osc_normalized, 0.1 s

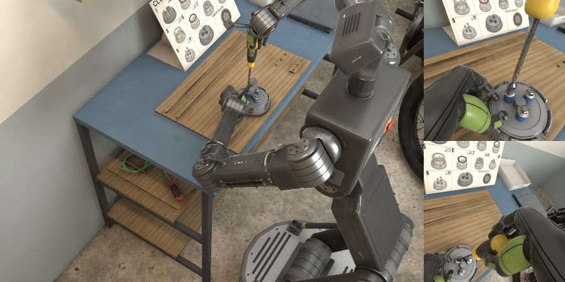R 442 -210 274, 2 1 -100, 55 -84 0, 24, tips 15 28 124, 21 67 125, 4 66 125, -12 61 122, -28 63 109. L 441 -182 56, -21 -61 -76, -94 33 -1, 10, tips 19 -28 124, 17 -63 125, 7 -44 73, -10 -41 65, -21 -39 59. Base. Camera -167 980 1434, 34 -53 -78, -84 -55 1

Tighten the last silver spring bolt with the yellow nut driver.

[-0.001, 0.002, 0.000, 0.000, -0.001, -0.305, 0.79, -0.003, -0.041, 0.009, 0.000, 0.028, 0.006, -0.003, 0.016, 0.003, 0.000, 0.000, 0.000, 0.000, 0.000, 0.000, 0.000, 0.000, 0.000, 0.000, 0.000, 0.000, 0.73, 0.000, 0.000, 0.000, 0.000, 0.000, 0.000, 0.000, 0.000, 0.000, 0.000, 0.000, 0.000, 0.000, 0.000, 0.000, 0.000, 0.000, 0.000]
